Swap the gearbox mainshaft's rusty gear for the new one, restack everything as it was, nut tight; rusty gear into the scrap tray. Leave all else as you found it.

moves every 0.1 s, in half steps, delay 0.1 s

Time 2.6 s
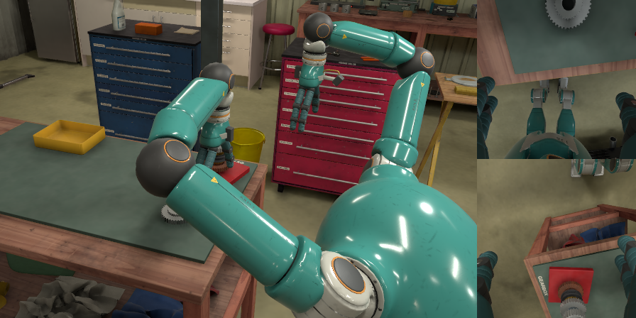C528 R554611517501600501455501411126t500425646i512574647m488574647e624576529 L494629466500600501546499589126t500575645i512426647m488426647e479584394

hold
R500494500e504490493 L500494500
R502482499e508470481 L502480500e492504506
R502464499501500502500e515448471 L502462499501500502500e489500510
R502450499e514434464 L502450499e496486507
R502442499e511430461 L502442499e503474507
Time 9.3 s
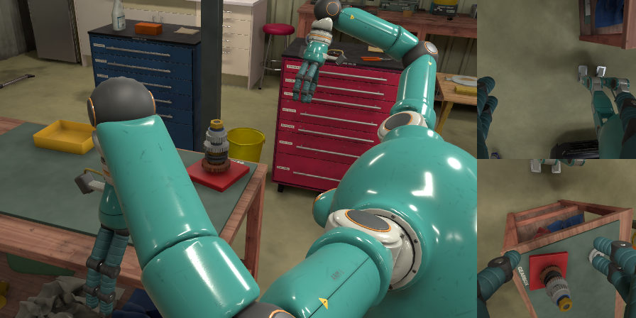C528 R551602525483594469462465414079t500451646i512548647m488548647e629577546 L472605361499600500545500589126t500575645i512426647m488426647e510576304

R460514462505480497500e437510522
R460514460505480495500e434504518 L500500500
R464508459509482496500e438494510
R468506460511482496500e437486504
R470502462513482497500e445480499
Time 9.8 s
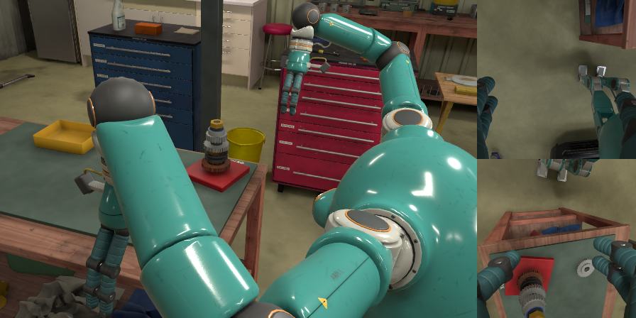C528 R540605514492596474479473406079t500451646i512548647m488548647e612577550 L472605362499600500546500589126t500575645i512426647m488426647e510576304

R474502463515484495500e446472494
R477500466515486495500e449470490
R483498469515488497500e460472489
R485498474515488497500e462472487
R488498479515490497500e466474486
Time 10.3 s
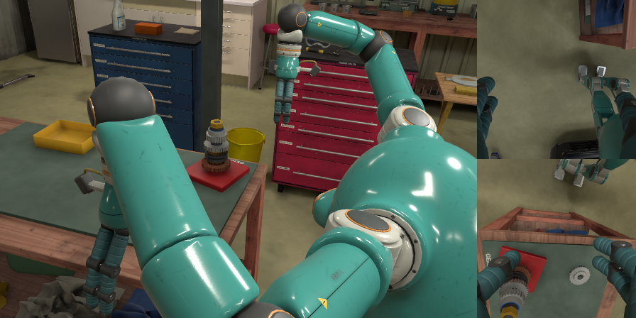C528 R535605506498599487490487401079t500451646i512548647m488548647e599569548 L472605361499600500546500589126t500575645i512426647m488426647e510576304

R488496481515492499500e473474485
R491500484513494499500e476478486
R494496488511496498500e483476486
R496498491508496500500
R497498493506496499500
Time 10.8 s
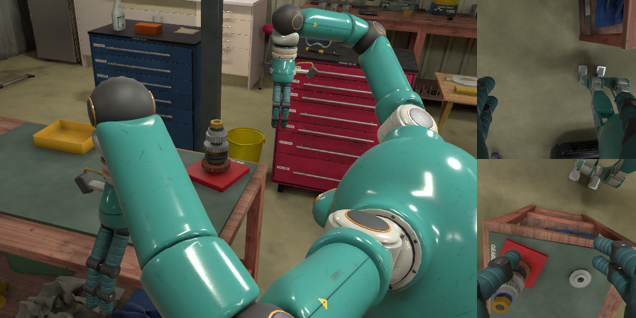C528 R533604502500600499496499400079t500451646i512548647m488548647e593563544 L472605361499600500545500589126t500575645i512426647m488426647e510576304

hold
hold
hold
hold
R498500500 B500499501
B499498503
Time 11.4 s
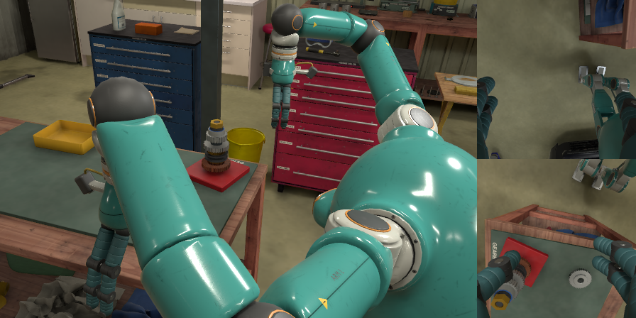C528 R533604502500600500496500400079t500451646i512548647m488548647e592563544 L473605361499600500545500589126t500575645i512426647m488426647e510576304

B498496504
R502500500 B497494506
B496492508
B496490510
B495489512
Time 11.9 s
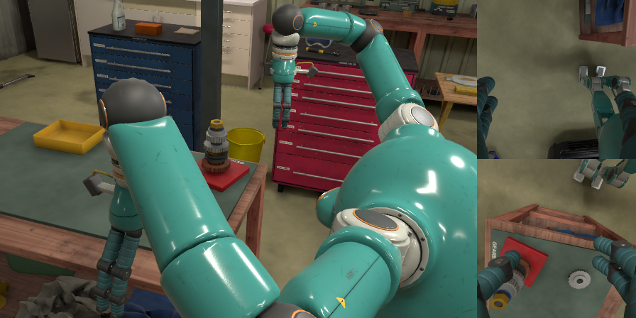C528 R534604503500600500499500400079t500451646i512548647m488548647e592563546 L477605361499600500543500590126t500575645i512426647m488426647e516576304

B495487514
B494485516
B493484517
B492482519
B491481520
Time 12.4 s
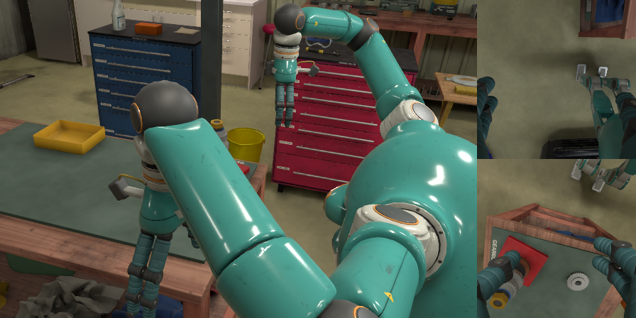C528 R535604506500600500506500400079t500451646i512548647m488548647e590563552 L489605360499600500537500593126t500575645i512426647m488426647e530576306

B491479522
B491478524
B490476525
B489474526
B489473528
